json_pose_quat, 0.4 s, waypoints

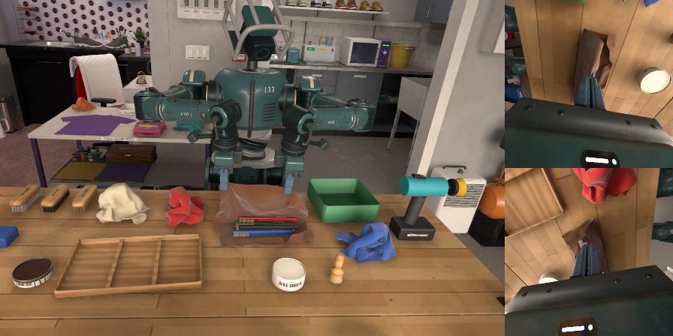R 515 -80 157, -13 -1 -99, -99 1 13, 2. L 515 95 152, -14 -1 -99, 99 -1 -14, 2. Base. Camera 1350 -55 604, -90 5 -43, 3 100 6
{"right": {"position": [0.515, -0.080, 0.157], "rotation": [0.048, 0.703, -0.708, -0.044], "gripper": 0.002}, "left": {"position": [0.515, 0.095, 0.152], "rotation": [0.046, -0.707, -0.704, 0.052], "gripper": 0.002}, "base": [0.000, 0.000, 0.000]}

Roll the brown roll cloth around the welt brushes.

{"right": {"rotation": [0.049, 0.703, -0.707, -0.048], "gripper": 0.000}, "left": {"rotation": [0.047, -0.707, -0.704, 0.053]}}
